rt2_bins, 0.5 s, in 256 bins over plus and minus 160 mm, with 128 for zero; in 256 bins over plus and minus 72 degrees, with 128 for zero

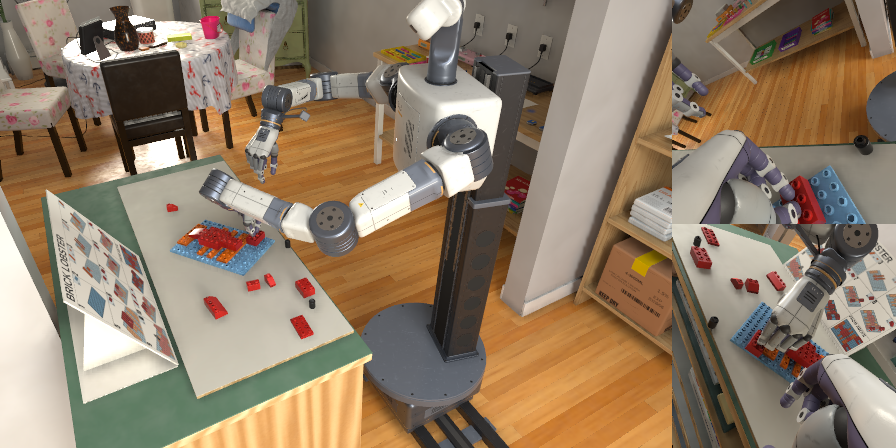R 482 -173 127, 0 0 -100, 64 77 0, 25, tips 15 20 124, 15 75 125, 6 43 74, -10 40 66, -22 40 59. L 545 -17 49, 1 -1 -100, 62 79 0, 0, tips 15 -38 124, 16 -55 125, 6 -44 75, -10 -40 67, -22 -39 59. Base. Camera 582 1146 888, -18 -79 -58, -97 23 -1

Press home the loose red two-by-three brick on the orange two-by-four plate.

0 128 128 128 128 128 128 190 128 128 128 128 128 128 128 128 128 128 128 128 128 128 128 128 129 140 129 128 128 255 130 117 124 130 137 124 128 128 126 128 128 125 129 128 126 128 128 128
